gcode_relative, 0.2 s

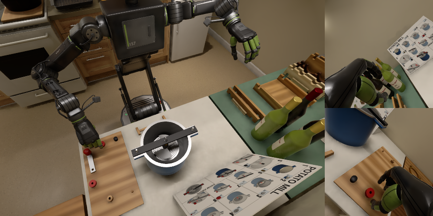R 450 -363 60, 2 1 -100, 98 19 2, 29, tips 15 16 124, 15 78 125, 7 44 73, -10 40 65, -21 39 59. L 476 322 339, 45 10 -89, -89 3 -45, 50, tips 15 -14 124, 21 -79 126, 4 -79 125, -13 -80 122, -27 -82 110. Base. Camera 849 -214 759, -53 24 -81, 41 91 0

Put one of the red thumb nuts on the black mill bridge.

T1 G91 G1 X0.0 Y1.2 Z-16.8 A0.0 B0.0 C0.0 S27.5
T1 M100 (thumb) -0.1 -0.9 0.1
T1 M100 (index) -0.1 1.2 0.0
T2 G91 G1 X0.0 Y0.0 Z0.0 A0.0 B0.0 C0.0 S49.2
